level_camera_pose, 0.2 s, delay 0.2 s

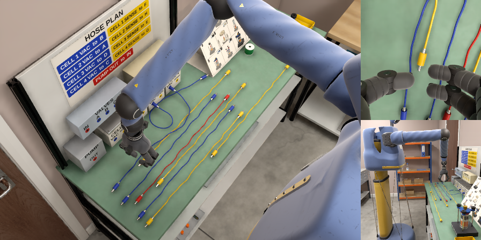R -157 1255 660, 0 100 1, 88 1 -47, 18, tips 0 -21 159, 15 19 160, -15 19 160. Base. Camera 1319, 0 83 56, 100 0 0
R461814415500600501588501453018t500500500i500500500m500500500 B500500500

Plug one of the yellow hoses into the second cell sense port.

R464823419500600500587500451021t500498500i500502500m500502500
